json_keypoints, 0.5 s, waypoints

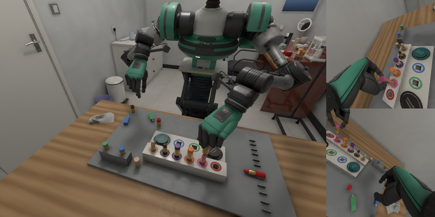R 428 -219 972, 0 0 -100, 100 1 0, 18, tips 15 24 124, 15 70 125, 6 43 75, -10 40 66, -21 39 59. L 592 81 934, -1 0 -100, -77 64 0, 8, tips 16 -30 124, 16 -60 126, 7 -45 63, -11 -42 56, -22 -41 51. Base. Camera 928 51 1292, -77 -26 -59, -32 95 0
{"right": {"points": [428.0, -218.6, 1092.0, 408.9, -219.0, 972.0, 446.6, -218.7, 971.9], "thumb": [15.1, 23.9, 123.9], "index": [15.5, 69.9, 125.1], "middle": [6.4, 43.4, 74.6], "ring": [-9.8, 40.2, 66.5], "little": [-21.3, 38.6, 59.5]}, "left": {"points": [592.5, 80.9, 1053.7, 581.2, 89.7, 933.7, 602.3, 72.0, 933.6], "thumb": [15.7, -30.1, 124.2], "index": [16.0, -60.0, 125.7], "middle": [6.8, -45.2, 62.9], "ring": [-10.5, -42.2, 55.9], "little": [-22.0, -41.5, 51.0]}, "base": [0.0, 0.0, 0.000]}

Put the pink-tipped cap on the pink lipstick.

{"right": {"points": [427.9, -218.8, 1092.0, 408.7, -219.1, 972.1, 446.6, -218.8, 972.0], "thumb": [15.2, 23.6, 123.9], "index": [15.4, 70.0, 125.1], "middle": [6.3, 43.4, 74.7], "ring": [-9.8, 40.2, 66.6], "little": [-21.1, 38.5, 59.4]}, "left": {"points": [594.0, 79.8, 1042.1, 586.0, 87.2, 922.1, 601.3, 74.3, 922.0], "thumb": [17.0, -41.2, 121.1], "index": [17.6, -49.0, 122.3], "middle": [6.8, -44.5, 62.5], "ring": [-10.7, -42.5, 55.6], "little": [-21.3, -40.6, 51.6]}}
